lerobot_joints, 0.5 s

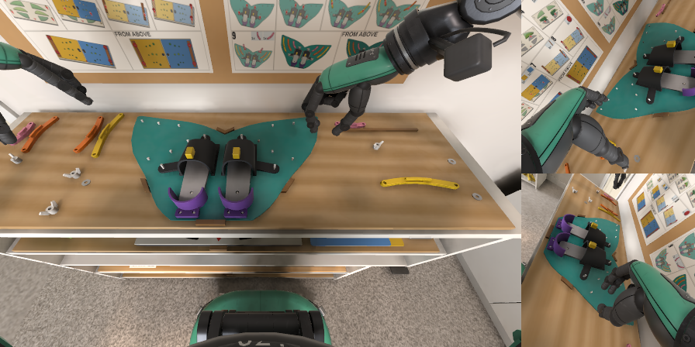R joints 113 66 -90 120 108 -61 -14, 449 -124 149, 0 1 -100, 38 92 1, 24, tips 15 27 124, 24 67 125, 6 66 125, -10 41 66, -21 39 60. L joints 26 61 24 121 86 -100 -6, 428 348 191, 0 0 -100, -85 53 0, 96, tips 15 12 123, 21 -106 124, 4 -106 125, -13 -107 122, -28 -104 102. Torso joints 179. Base. Head 0 43. Camera 170 0 392, 58 0 -82, 0 -100 0
{"right_j1.pos": 113.4, "right_j2.pos": 66.0, "right_j3.pos": -89.8, "right_j4.pos": 120.2, "right_j5.pos": 108.4, "right_j6.pos": -60.6, "right_j7.pos": -14.5, "right_grip.pos": 25, "right_thumb_x.pos": 14.7, "right_thumb_y.pos": 27.1, "right_thumb_z.pos": 124.1, "right_index_x.pos": 23.9, "right_index_y.pos": 66.6, "right_index_z.pos": 125.4, "right_middle_x.pos": 6.0, "right_middle_y.pos": 66.5, "right_middle_z.pos": 125.0, "right_ring_x.pos": -9.7, "right_ring_y.pos": 40.5, "right_ring_z.pos": 65.6, "right_little_x.pos": -21.4, "right_little_y.pos": 39.0, "right_little_z.pos": 59.6, "left_j1.pos": 25.8, "left_j2.pos": 61.3, "left_j3.pos": 24.2, "left_j4.pos": 120.9, "left_j5.pos": 85.5, "left_j6.pos": -99.7, "left_j7.pos": -5.6, "left_grip.pos": 100, "left_thumb_x.pos": 15.1, "left_thumb_y.pos": 12.0, "left_thumb_z.pos": 123.1, "left_index_x.pos": 21.1, "left_index_y.pos": -105.7, "left_index_z.pos": 124.2, "left_middle_x.pos": 4.0, "left_middle_y.pos": -106.2, "left_middle_z.pos": 125.3, "left_ring_x.pos": -12.5, "left_ring_y.pos": -106.9, "left_ring_z.pos": 121.5, "left_little_x.pos": -28.1, "left_little_y.pos": -104.4, "left_little_z.pos": 102.2, "t1.pos": 178.9, "forward.pos": 0.0, "left.pos": 0.0, "turn_left.pos": 0.0, "pan.pos": 0.0, "tilt.pos": 42.9}

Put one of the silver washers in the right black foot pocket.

{"right_j1.pos": 112.5, "right_j2.pos": 68.0, "right_j3.pos": -90.1, "right_j4.pos": 120.6, "right_j5.pos": 107.4, "right_j6.pos": -60.7, "right_j7.pos": -14.7, "right_grip.pos": 26, "right_thumb_x.pos": 14.6, "right_thumb_y.pos": 27.2, "right_thumb_z.pos": 124.1, "right_index_x.pos": 23.9, "right_index_y.pos": 66.8, "right_index_z.pos": 125.6, "right_middle_x.pos": 6.0, "right_middle_y.pos": 66.4, "right_middle_z.pos": 125.0, "right_ring_x.pos": -9.8, "right_ring_y.pos": 40.4, "right_ring_z.pos": 64.7, "right_little_x.pos": -21.1, "right_little_y.pos": 39.1, "right_little_z.pos": 59.2, "left_j1.pos": 25.9, "left_j2.pos": 61.3, "left_j3.pos": 24.2, "left_j4.pos": 121.0, "left_j5.pos": 85.5, "left_j6.pos": -99.7, "left_j7.pos": -5.6, "left_grip.pos": 100, "left_thumb_x.pos": 15.1, "left_thumb_y.pos": 12.0, "left_thumb_z.pos": 123.1, "left_index_x.pos": 21.1, "left_index_y.pos": -105.7, "left_index_z.pos": 124.2, "left_middle_x.pos": 4.0, "left_middle_y.pos": -106.2, "left_middle_z.pos": 125.3, "left_ring_x.pos": -12.5, "left_ring_y.pos": -106.9, "left_ring_z.pos": 121.5, "left_little_x.pos": -28.1, "left_little_y.pos": -104.4, "left_little_z.pos": 102.2, "t1.pos": 178.9, "forward.pos": 0.0, "left.pos": 0.0, "turn_left.pos": 0.0, "pan.pos": 0.0, "tilt.pos": 42.7}
